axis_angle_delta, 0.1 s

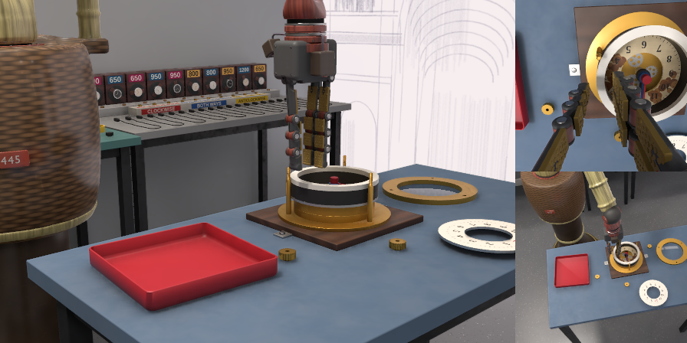R 471 422 123, 0 0 -100, -26 97 0, 29. Camera 1341 -67 334, -88 41 -23, 43 91 -1

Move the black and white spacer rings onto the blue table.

position: 0.0 0.0 -0.6
